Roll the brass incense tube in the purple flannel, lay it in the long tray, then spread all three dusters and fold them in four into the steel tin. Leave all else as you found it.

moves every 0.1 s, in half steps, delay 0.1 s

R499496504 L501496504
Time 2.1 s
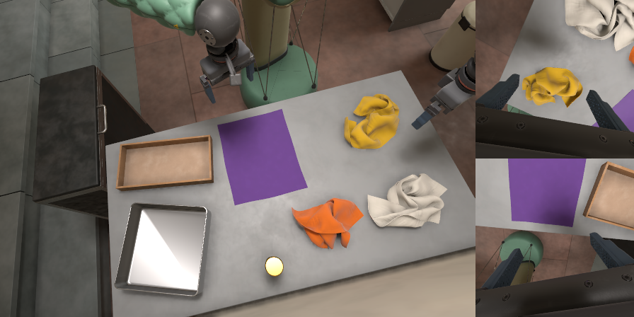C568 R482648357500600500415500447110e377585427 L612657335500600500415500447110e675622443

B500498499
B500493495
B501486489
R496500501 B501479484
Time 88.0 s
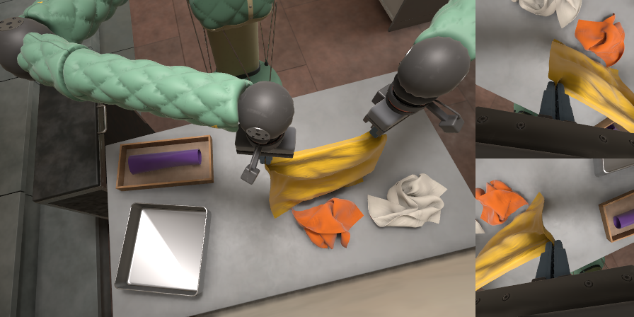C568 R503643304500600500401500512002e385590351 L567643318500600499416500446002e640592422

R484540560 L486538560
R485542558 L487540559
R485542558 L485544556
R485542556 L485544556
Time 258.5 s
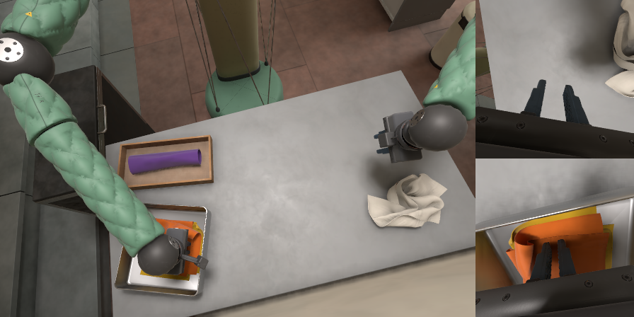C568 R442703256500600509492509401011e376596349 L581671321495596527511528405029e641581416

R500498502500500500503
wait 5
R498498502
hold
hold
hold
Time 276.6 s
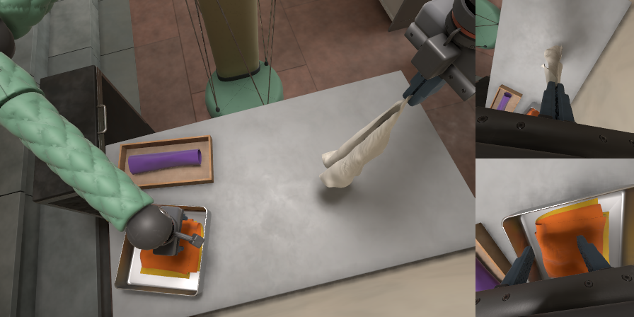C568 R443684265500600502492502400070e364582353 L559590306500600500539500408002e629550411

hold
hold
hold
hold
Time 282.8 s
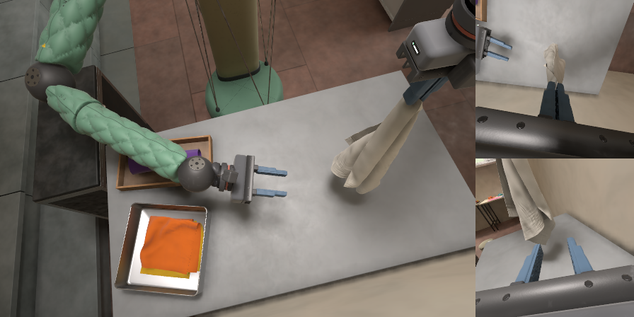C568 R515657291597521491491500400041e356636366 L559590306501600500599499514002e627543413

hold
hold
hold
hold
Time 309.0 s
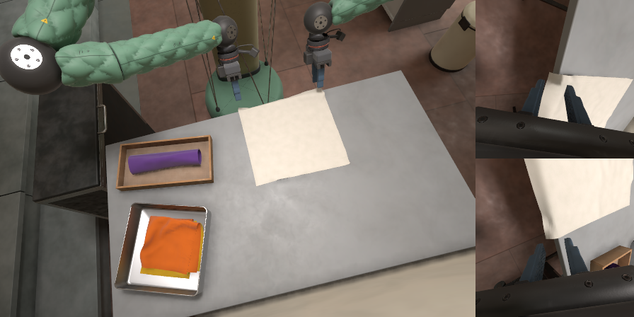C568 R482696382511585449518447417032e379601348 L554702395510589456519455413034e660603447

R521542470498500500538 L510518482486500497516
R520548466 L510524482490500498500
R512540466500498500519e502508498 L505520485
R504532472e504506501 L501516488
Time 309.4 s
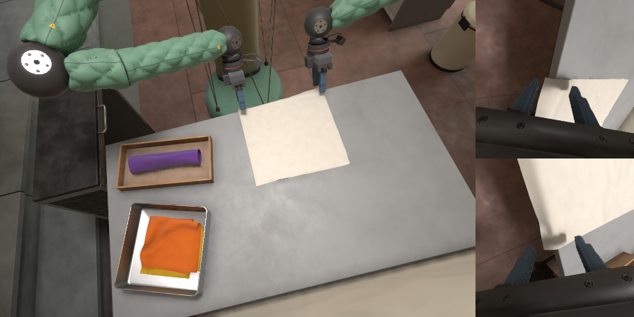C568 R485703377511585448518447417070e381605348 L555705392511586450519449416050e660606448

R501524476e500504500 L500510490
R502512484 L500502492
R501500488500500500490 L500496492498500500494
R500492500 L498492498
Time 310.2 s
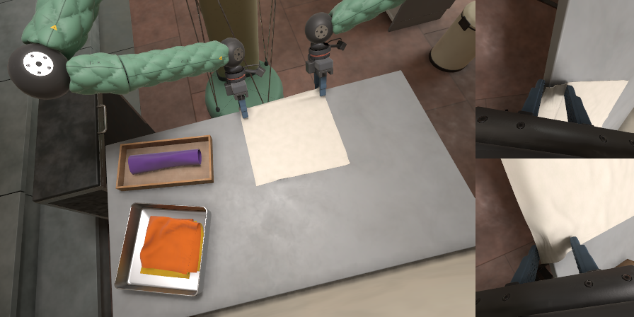C568 R486708373512585449519447417050e380605348 L556706389512586450519449416034e659607447

R496482507500500500492 L498486502500500500500e499488494
R497482503 L498486500
R498482500 L498486498
R499482496 L499488496
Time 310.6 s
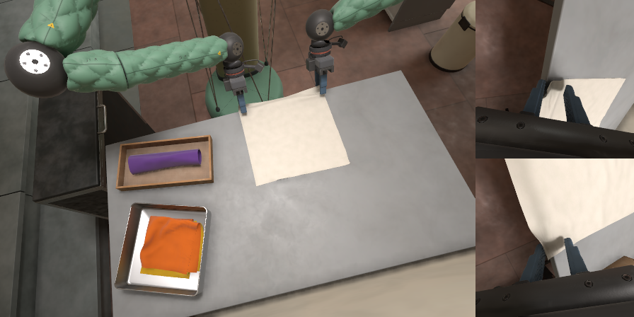C568 R486704374512585449519447417032e380604348 L556704389512586450518449416031e660605447

R501484494 L499488496
R501490496
R500496500500502500497
R498498502
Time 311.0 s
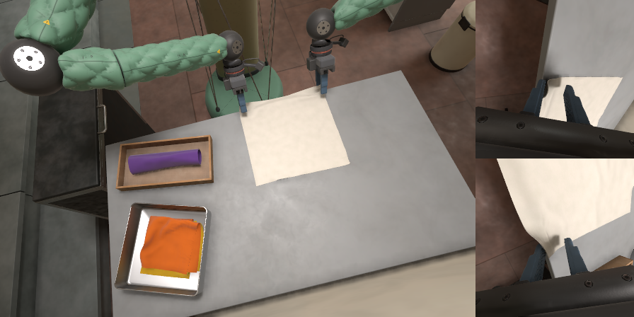C568 R486702373512585449519447417032e379602348 L556702388512586450518449416031e660604447

hold
hold
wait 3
R499500504500498500490 L497498503500500500488
R501500506500498500483e509496498 L497500505500500500481
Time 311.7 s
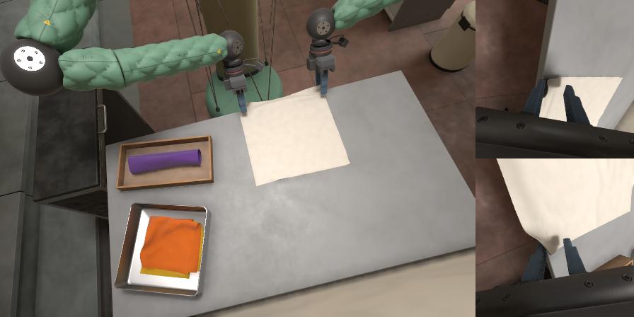C568 R486702373511585449518447417029e379602348 L556702388512586450518449416031e660604447

R502502509 L496502509
R502502509500500500472 L496502509500500500477
R498504510 L496502509
R496502509 L496502507
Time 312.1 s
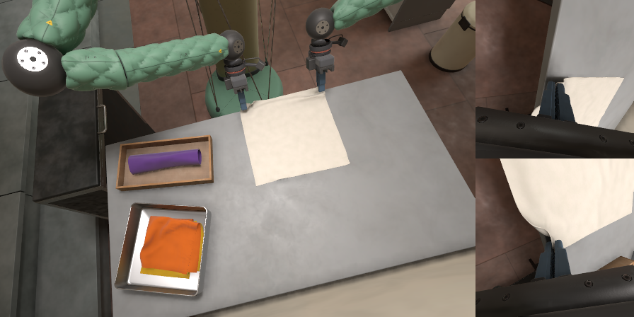C568 R487702374512585449519447417002e381602348 L556703389511586450518449416002e660604447

R496502507 L498502510
R498502508 L498502510
hold
hold
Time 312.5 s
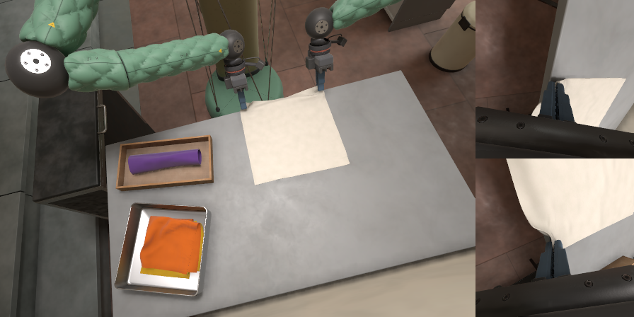C568 R486703376512585449519448417002e382603348 L556704390511586450518449416002e660605448

hold
R493490494502502500500 L497488493
R489480487504504501500 L500480484502502500500
R486470478508504502500 L502470474506504501500
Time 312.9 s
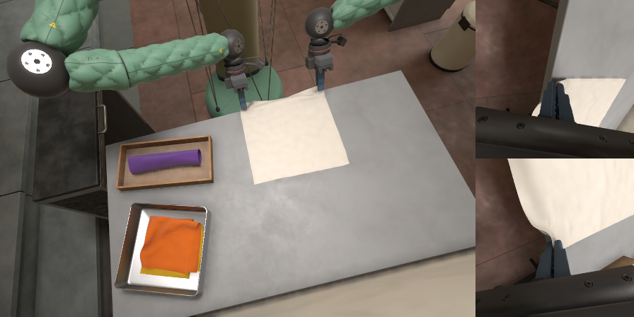C568 R486703375511585449519448417002e381603348 L556703390511586450518449416002e660605448

R490466473512504503500 L503466468508506502500e498460489
R495464468514504503500 L504462466512504501500
R499466469518502502500e478452505 L505464468516502502500
R501464467518500502500e483450504 L505464468518500502500
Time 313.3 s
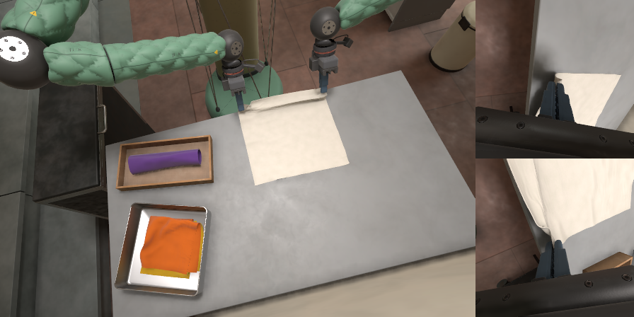C568 R484697370508589455517455412002e376595349 L557697384509589455516454413002e660598446

R503464468518500504500 L505464470520500504500
R503464468518500504500 L505464470520500504500
R501466467520500504500 L505464468520500502500
R501464467522500503500 L505462468522500503500
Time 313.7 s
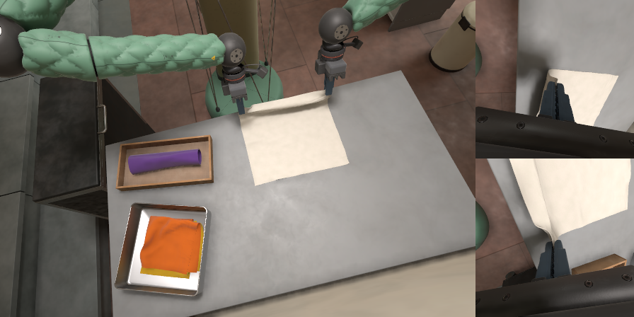C568 R485690362506594467518467407002e372585350 L558690377507594467517467407002e659589444

R503464468524500503500 L505464468524498503500
R503462468525500506500 L506460466526498504500
R504460466527500506500e504472501 L506460466526500504500e479468465
R503464468528500504500e506480499 L505462468525500506500e480472469
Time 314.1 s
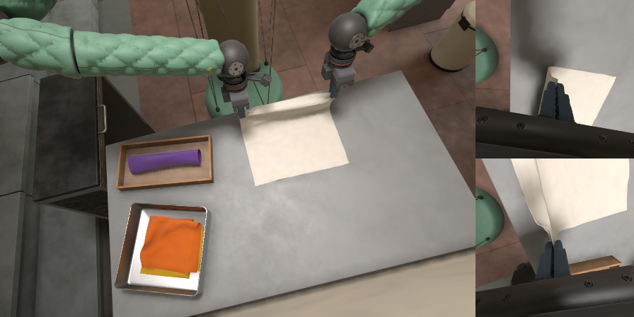C568 R486683355503599484519484403002e370579351 L560683369504599484519483403002e657582440

R503470468526500504500 L505468468525500506500
R504478466527500506500 L504478466528500504500
R504488464529500507500 L504486464530500505500
R504502464533500508500 L506498462534500506500
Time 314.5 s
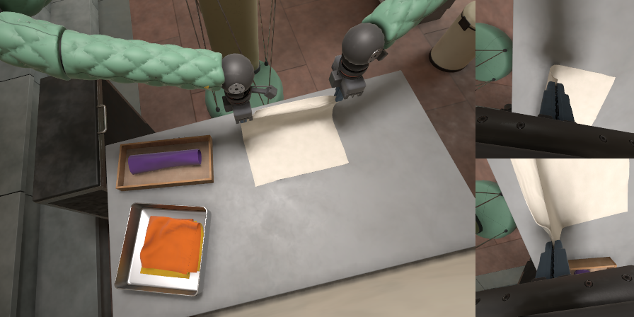C568 R488676348499600504519504402002e371575351 L561677362500600503519503402002e654577435

R504508462534500506500 L506508462536500506500
R504512464536500506500e543536483 L504514464536500506500
R504516466534500506500e545540483 L504516466534500506500
R505520468525500506500 L506518466528500504500e454526438
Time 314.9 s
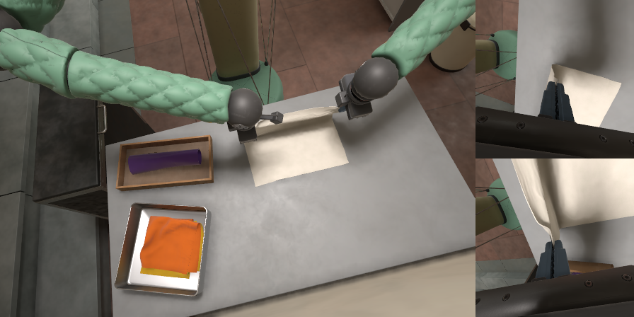C568 R489678340495596529518529406002e376581349 L562678354495596528518528406002e647580424

R503524470520500504500 L505522468520500502500e457524445
R505526470516500504500 L503526470516500502500
R503534470516500504500 L504532472516500502500
R503534468514500503500 L505534470514500503500
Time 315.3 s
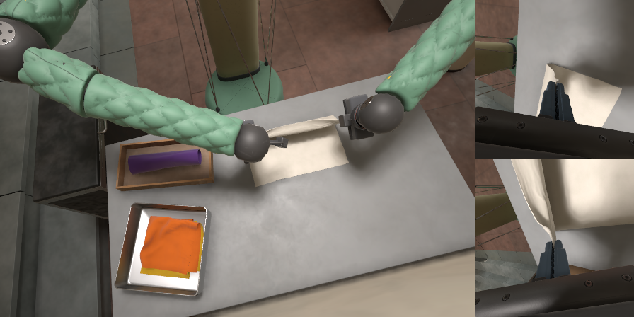C568 R490684332491589544517545412002e383588346 L564684346492589544517545412002e640584415

R503536470514500503500e552542489 L505534468514500503500
R505534468512500503500 L505534468512500503500
R506532466508500502500 L504530464508500500500
R504532466506500501500 L506534466506500499500
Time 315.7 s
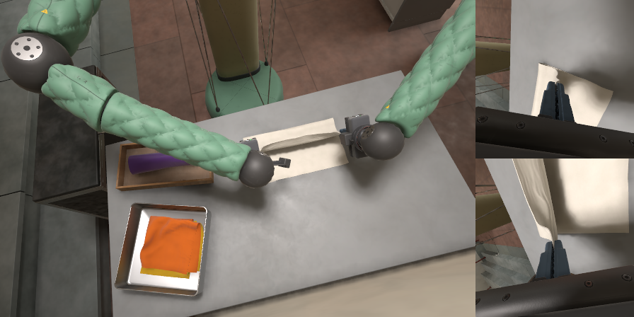C568 R492691325490584553516554418002e391595345 L565691339490584553516554417002e633590407

R504528464 L504530464
R504530464502500500500 L506530464502500500500
R504530464e552534495 L506528462
R506526466 L506526466
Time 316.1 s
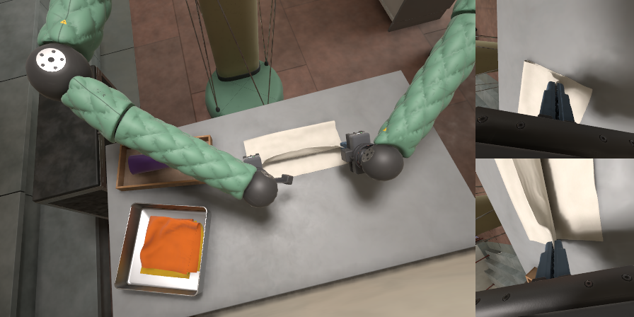C568 R493698317489582556515557419002e397601344 L566698331490582556516557419002e627596402

R505518470 L505518470
R503514478 L503512478
R501508486 L501508486
R499504494 L499502494
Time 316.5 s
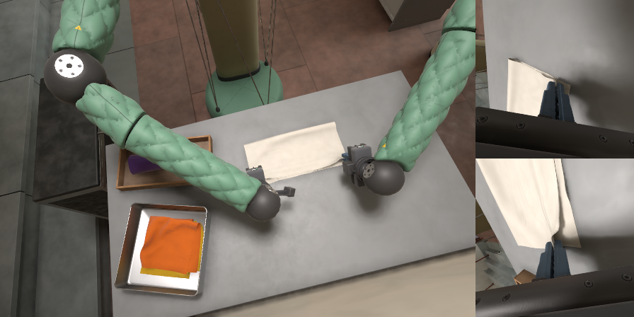C568 R494703311489582556515557420002e403605344 L568703325490582556516557420002e622600398

L500498498
hold
R498496500
hold
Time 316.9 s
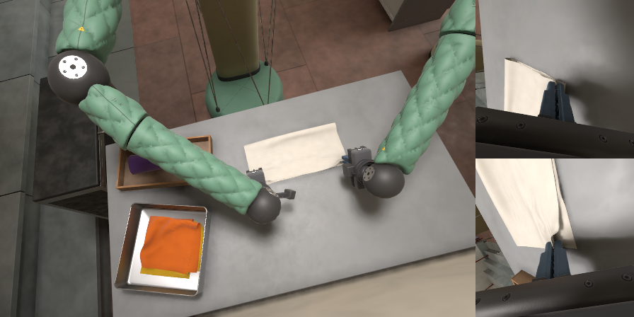C568 R494704310489582556515557419002e404606344 L568704324490582556516557419002e621601397

hold
R498494502500500500510 L500494502500500500510
R498492502500500500522 L500492502500500500522
R498488500 L498488502
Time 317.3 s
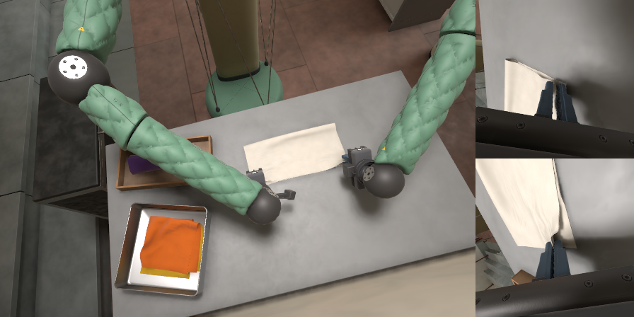C568 R494704309489582556515557419004e404606344 L568704324490582556516557419017e621601397

R501488496500500500516 L498492500500500500507
R501488494 L499486496
R502482492 L501482494
R500466490e526494496 L502464492
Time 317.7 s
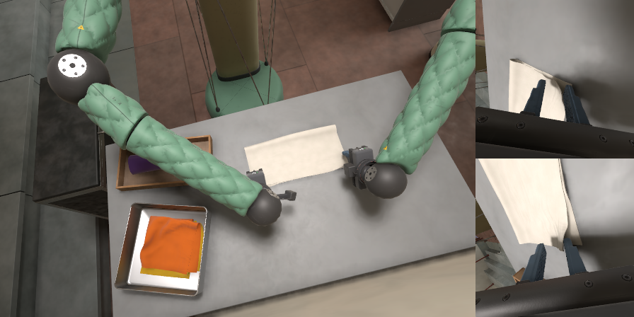C568 R495702308489582556515557420030e404605343 L568702323490582556516557419030e621600397

R501452488498500500506e521484497 L507448489498500500510
R503442495486502499500e503472497 L513432489488500499500
R505444503473504500504e486460499 L523422489478500499510
R509452516469508501500e482456500 L537416498470500495500e540448530
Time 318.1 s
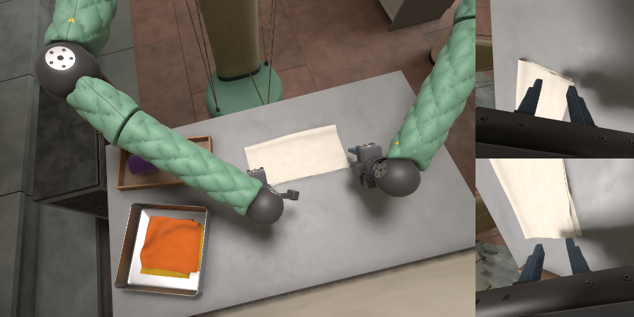C568 R496693306490585551515552416040e403599343 L570691320490585552516553416049e624595399

R513462525469514501504e483460502 L550416507469500493510e546440543
R518476531471520502500 L558420515467500492500
R521486533471522502504 L561432522469500493500
R524494532475524503500 L560442526471500493500
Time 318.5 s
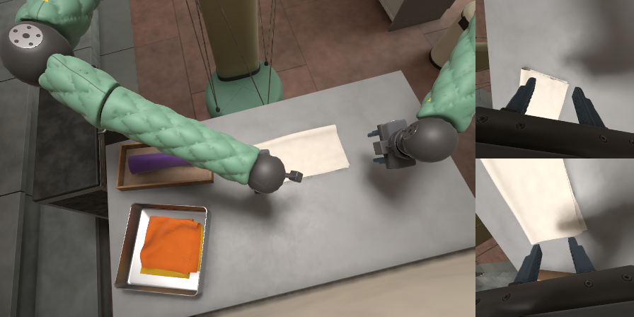C568 R499686311493595532504532405048e396587344 L581675322494595530517531407060e637581411

R521496525479524501500 L551452528473500494500
R511500515489516502500 L529472519484500496500
R503496507
L496496499500500500500
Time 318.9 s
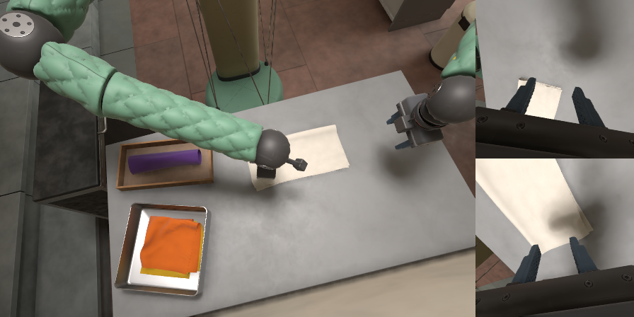C568 R503686316495598520490520402048e395583344 L590667326497599515518516403060e648575426

R496498499500500498500
Re515504497
hold
hold
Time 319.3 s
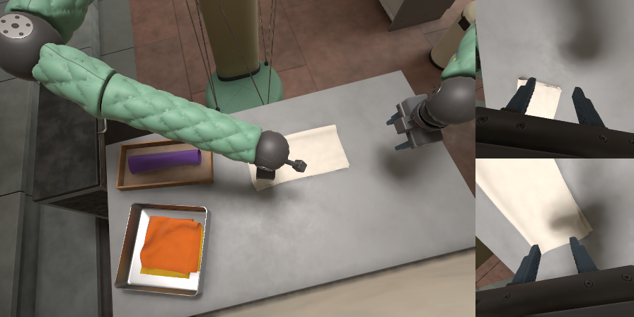C568 R503686315496598521490520403048e395582344 L590667326497599515518516403060e648575426

hold
hold
L496498501
R496498501 L496498501
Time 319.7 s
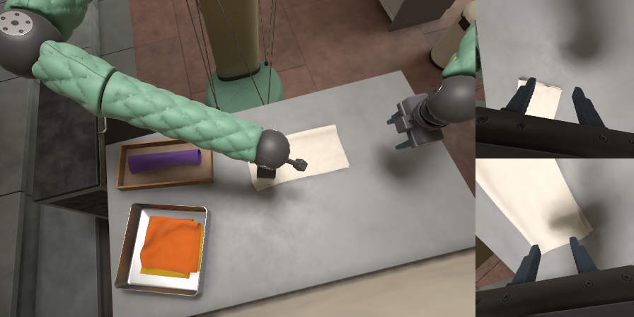C568 R503686316496598521490520403048e395581344 L590667326497599515518516403060e648575426

R496498501
hold
hold
R503498505498508502500 L498496502
R510498510495516503505
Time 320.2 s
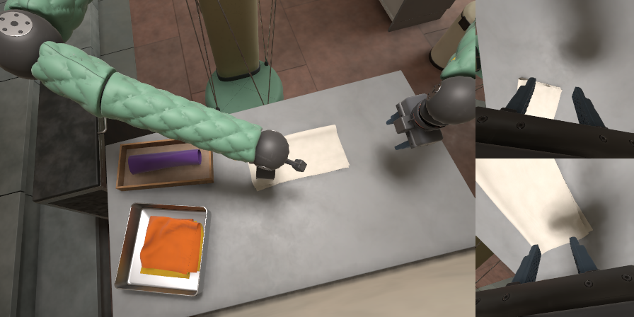C568 R503686315496598521490520403048e395581344 L590667326497599515518516403060e648575426

R517498516493526503500
R520498519491532502507
R522498519491534502500
R523498517491534502503e534494495
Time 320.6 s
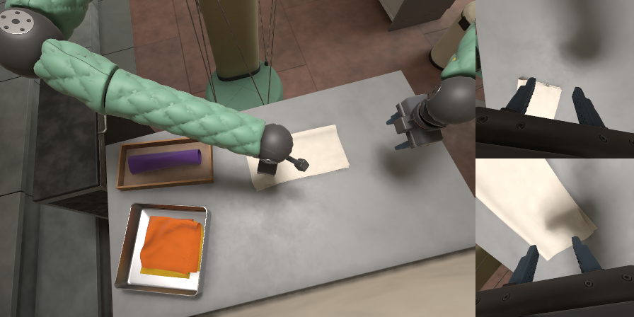C568 R506686318497599517473515405055e396580344 L590667326497599515518516403060e648575426

R523498517491534504500e536492496
R523498515491534504503
R523500515491534502500
R525500516492536500500
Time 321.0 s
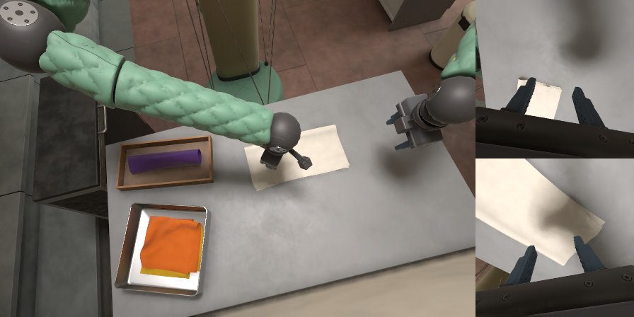C568 R511686321498599511450508414061e401577343 L590667326497599515518516403060e648575426

R523500515494536501500
R525502516494536501504e536506496
R526504514494536501500e538504496
R526508514496536501500e538508496
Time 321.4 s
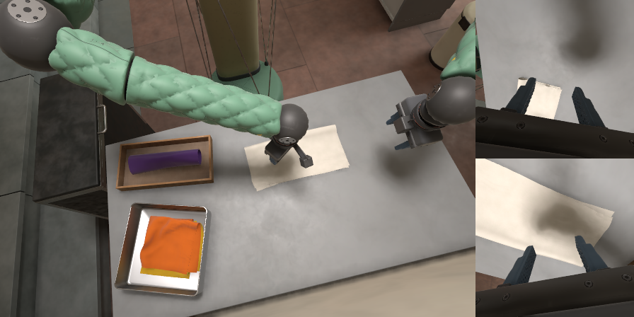C568 R517687324499600506429504429065e406575343 L590667326497599515518516403060e648575426

R524512514496534499500e538512496
R526512514494534499505e538516496
R524514512494536501500e540518497
R522520511496534501500e540522497
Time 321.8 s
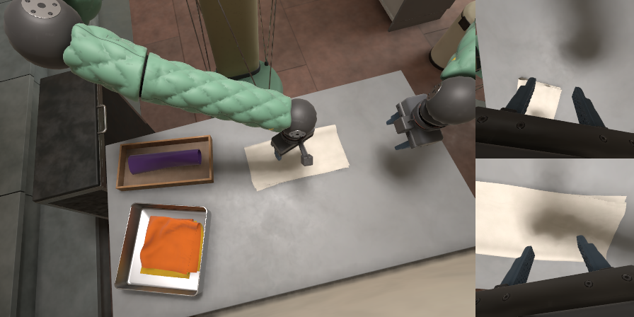C568 R523690327500600503413501450070e412574343 L590667326497599515518516403060e648575426

R520530511496532499500e540526497
R514538509498528500500
R510538509500520500500
R507534506500514500500
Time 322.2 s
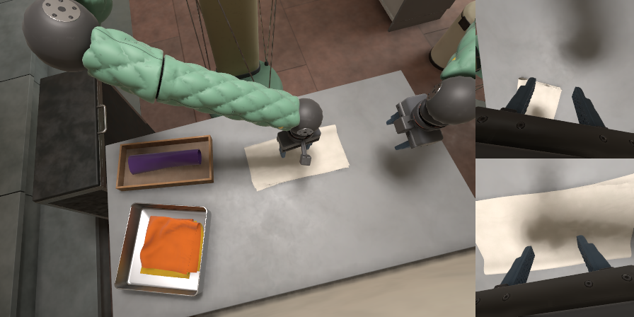C568 R527696328500600500404500472070e418577342 L590667326497599515518516403060e648575426

R502528502
R500526502
R497522503
R497514503
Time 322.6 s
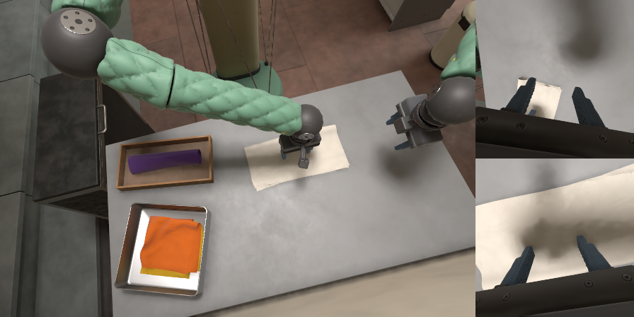C568 R528704329500600500403500478070e421582342 L590667326497599515518516403060e648575426

R498508502
R500504502500502500500e516516500
Re516514500
hold
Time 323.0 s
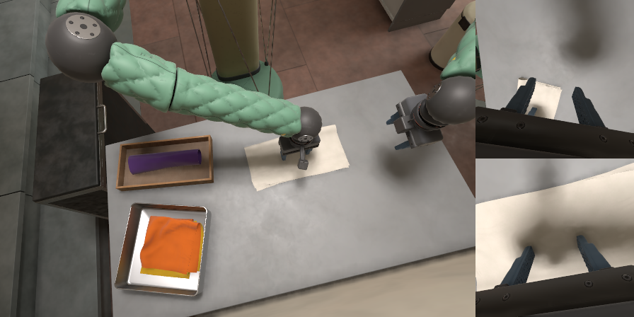C568 R528706329500600500402500478070e421584342 L590667326497599515518516403060e648575426

hold
hold
hold
R498502502498500500490
R498502502498500500490
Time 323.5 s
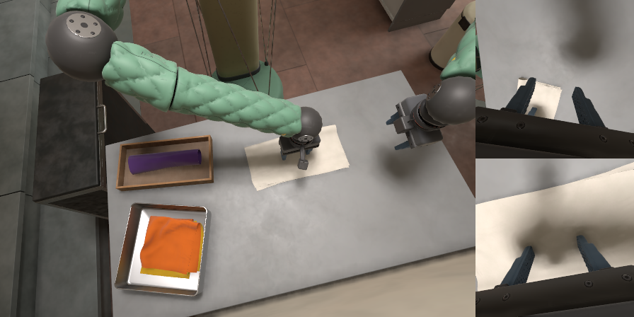C568 R529706329500600500402500478070e422583342 L590667326497599515518516403060e648574426

R498502502500500500490
hold
R496502501500500500493
hold
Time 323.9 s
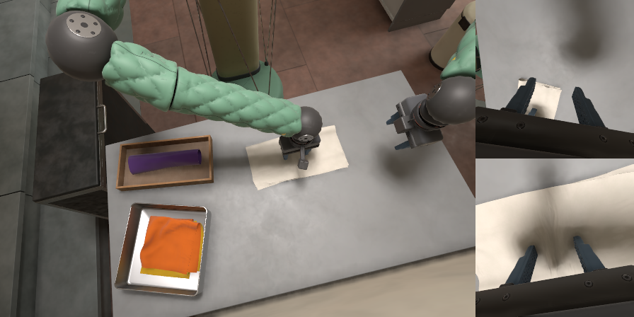C568 R529706329500600500402500478060e422583342 L590667326497599515518516403060e648574426

hold
hold
R498502502500500500492
hold
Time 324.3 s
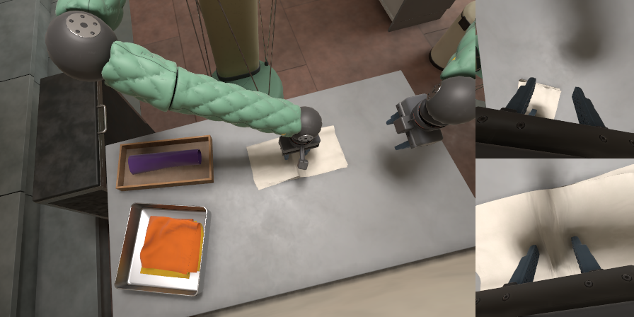C568 R529706329500600500402500478054e422583342 L590667326497599515518516403060e648574426

hold
hold
R498502502500500500493
hold
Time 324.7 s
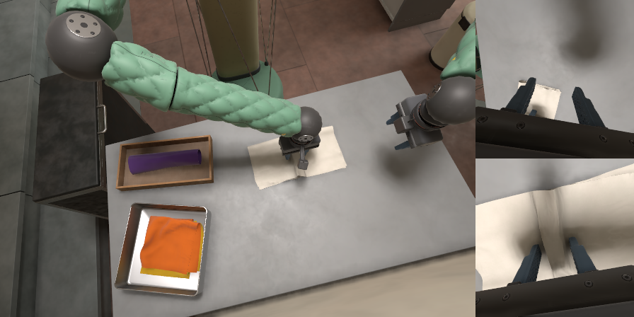C568 R529706329500600500402500478040e422583342 L590667326497599515518516403060e648574426

hold
hold
R497502503500500500492
hold
hold
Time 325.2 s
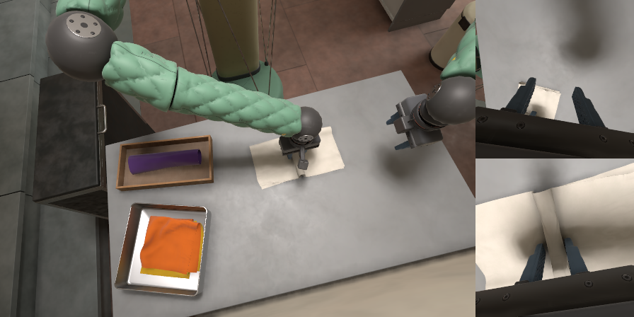C568 R529706329500600500402500478032e422583342 L590667326497599515518516403060e648574426

hold
R496502501500500500492
hold
hold
hold
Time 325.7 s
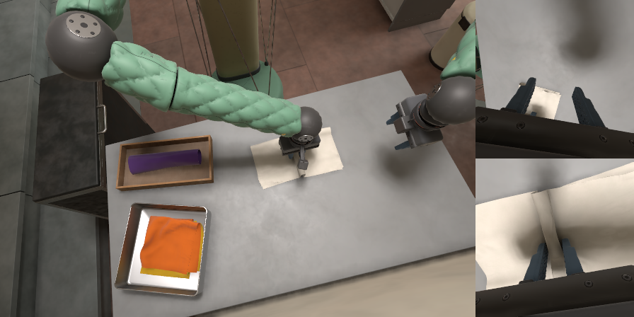C568 R529706329500600500402500478025e422583342 L590667326497599515518516403060e648574426

R497502503500500500493
hold
hold
hold
R498502502500500500492
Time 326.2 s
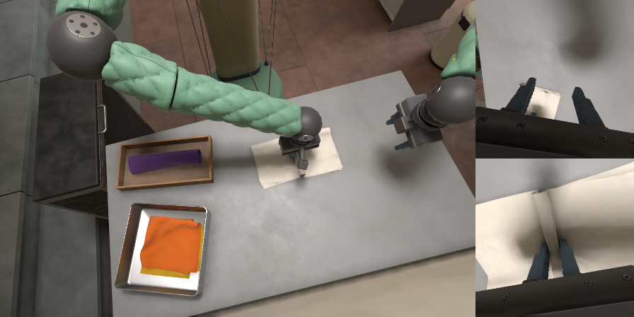C568 R529706329500600500402500478018e422583342 L590667326497599515518516403060e648574426

hold
hold
hold
R495502503500500500494
R495502503500500500494
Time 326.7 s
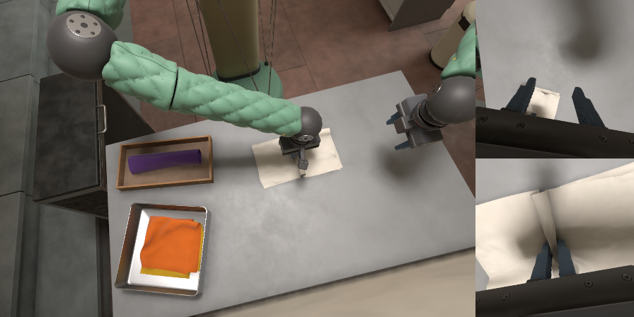C568 R529706329500600500402500478004e422583342 L590667326497599515518516403060e648574426

R498502502 L498496502
hold
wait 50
R497486503
R497468503
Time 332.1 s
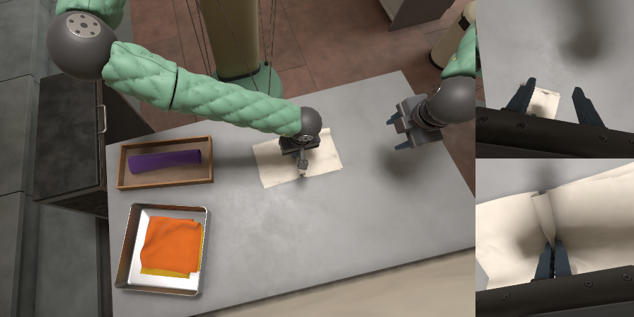C568 R529706329500600500402500478004e422583342 L590667326497599515518516403060e648574426

R498448502e498480502
R498434502e500474502
R498426502e493472503
R498424502e493472503
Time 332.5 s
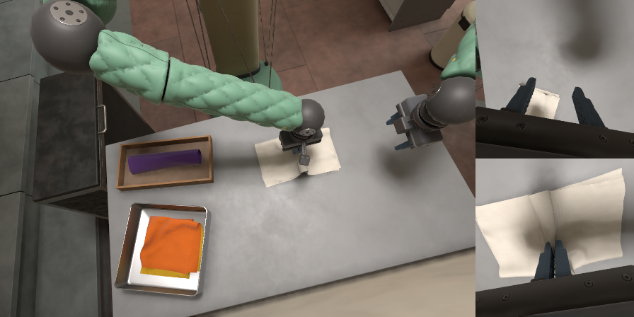C568 R528695329500600500402500478004e420578342 L590667326497599515518516403060e648575426

R496430499e495474503
R497428495e495476503
R497432495e495480503
R495432495e497478503
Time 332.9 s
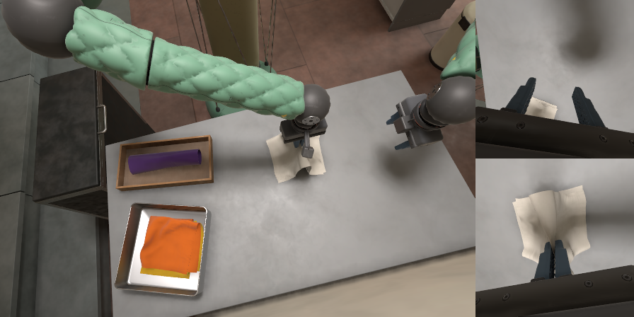C568 R528680328500600500402500478004e416569343 L590667326497599515518516403060e648575426

R488430489500502500500e491478504
R486428480500506500500e485480505
R481436473500506500500e489486504
R478442468500506500500e487488503
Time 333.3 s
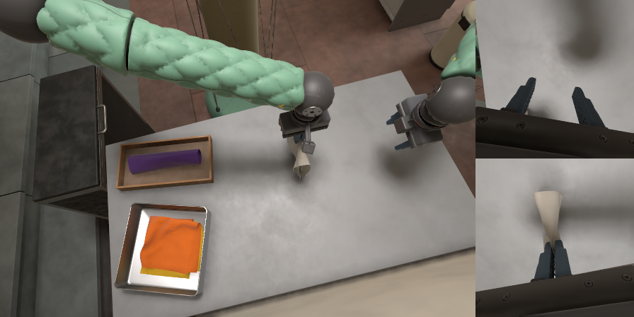C568 R526666325500600500402500481004e412561345 L590667326497599515518516403060e648575426

R473456463500508500500e487498501
R470466458500508500500e485504501
R467474456500508500500e488510499
R462476448500508500500e486510499
